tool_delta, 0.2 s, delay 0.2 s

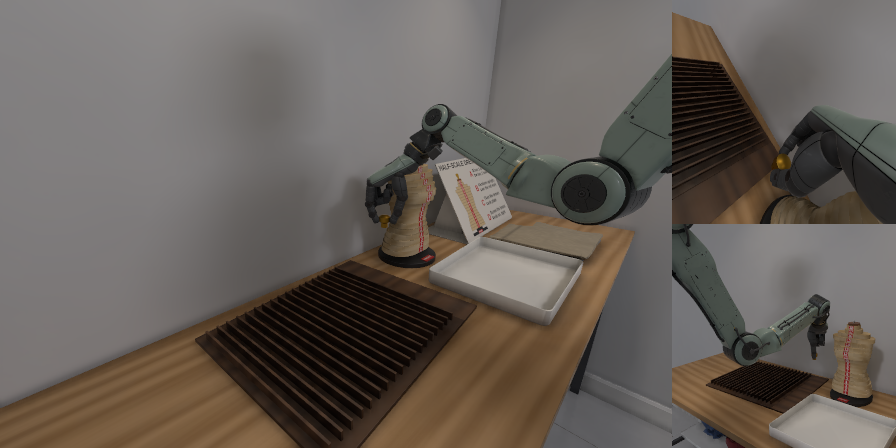R 121 240 774, 0 100 0, -96 0 26, 12, tips 20 34 149, 21 77 150, 8 53 77, -13 51 68. Camera 416, -1 31 95, 100 2 0

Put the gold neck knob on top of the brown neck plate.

R461494405500501507488t501511497i501489497m500501499r500501499
